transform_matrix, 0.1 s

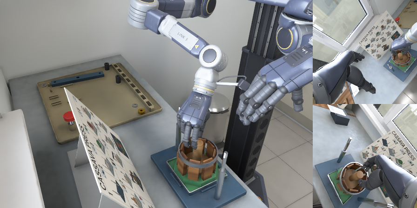R 440 179 161, 0 1 -100, 93 37 0, 35, tips 15 22 125, 24 72 126, 6 72 125, -10 41 60, -22 40 55. L 446 374 392, 0 0 -100, -88 48 0, 96, tips 15 12 123, 21 -106 124, 4 -106 125, -13 -107 122, -28 -104 102. Base. Camera 887 595 725, -48 -65 -59, -80 59 -1
right matrix: -0.366 0.930 0.000 0.440 0.930 0.366 0.011 0.179 0.011 0.004 -1.000 0.161; gripper: 0.035; thumb: 0.015 0.022 0.125; index: 0.024 0.072 0.126; middle: 0.006 0.072 0.125; ring: -0.010 0.041 0.060; little: -0.022 0.040 0.055
left matrix: -0.480 -0.877 -0.003 0.446 -0.877 0.480 0.000 0.374 0.001 0.002 -1.000 0.392; gripper: 0.096; thumb: 0.015 0.012 0.123; index: 0.021 -0.106 0.124; middle: 0.004 -0.106 0.125; ring: -0.013 -0.107 0.122; little: -0.028 -0.104 0.102
base: 0.000 0.000 0.000

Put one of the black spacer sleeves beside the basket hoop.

right matrix: -0.399 0.917 -0.001 0.472 0.917 0.399 0.010 0.151 0.010 0.003 -1.000 0.168; gripper: 0.034; index: 0.024 0.071 0.126; middle: 0.006 0.071 0.125; ring: -0.010 0.040 0.065; little: -0.022 0.041 0.057
left matrix: -0.480 -0.877 -0.003 0.446 -0.877 0.480 0.001 0.373 0.000 0.003 -1.000 0.392
